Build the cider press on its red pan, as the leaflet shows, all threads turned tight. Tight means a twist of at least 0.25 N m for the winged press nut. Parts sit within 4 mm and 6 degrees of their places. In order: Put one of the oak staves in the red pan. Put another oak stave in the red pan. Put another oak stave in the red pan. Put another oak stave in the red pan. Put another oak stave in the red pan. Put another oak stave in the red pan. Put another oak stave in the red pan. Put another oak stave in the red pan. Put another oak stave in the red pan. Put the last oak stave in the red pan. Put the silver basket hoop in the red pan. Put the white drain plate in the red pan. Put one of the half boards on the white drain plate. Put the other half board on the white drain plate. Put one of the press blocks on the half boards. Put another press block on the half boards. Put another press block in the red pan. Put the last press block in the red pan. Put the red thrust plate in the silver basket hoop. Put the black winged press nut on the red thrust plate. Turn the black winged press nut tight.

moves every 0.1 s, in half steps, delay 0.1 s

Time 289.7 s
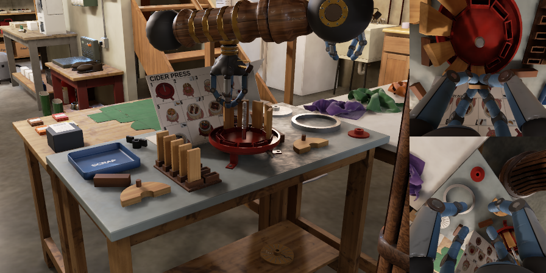C520 R632566656500600500422500437070t500455679i544500679m500544679r456500679e733484630 L522605627500600500485500401015t500518677i515505675m497483677r483495676e476528532

Lt500502500i503499500m501498500r498501500
Lt500506500i507498501m502492500r493502500
L500496496t500509501i511496502m503489501r489504501
L500488496i510496503m502491502r490504502
L500470498r494502502e500482504
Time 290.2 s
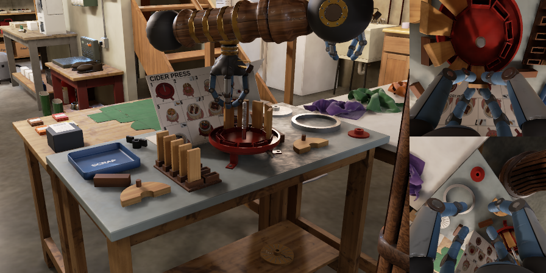C520 R632566656500600500422500437070t500455679i544500679m500544679r456500679e733484630 L522604627500600500486500401031t500526677i524502676m499475677r475498677e477528533

L496452494t500501501e498472504
L482454471500502500500r499500501e485476481
L466466446e471482456
L448484424
L437500408
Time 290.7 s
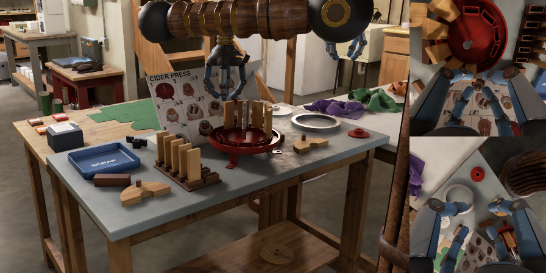C520 R632566656500600500422500437070t500455679i544500679m500544679r456500679e733484630 L517594619500600500485500401037t500528679i528500678m499472679r471499679e472522527

L433510403500502498500i501500501e459510403
L433516403e465506402
L435520403498502500500e470510400
L435524403e476512399
L435524405498502500500e482512399
